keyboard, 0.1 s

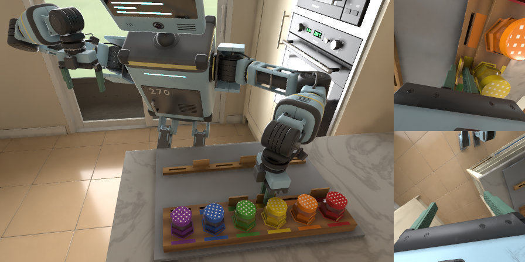R -380 353 762, 0 100 0, 98 0 -20, 110. L 200 551 456, 0 100 0, 12 0 -99, 18. Base. Camera 608, 0 58 82, 100 0 0

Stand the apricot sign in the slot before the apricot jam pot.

-
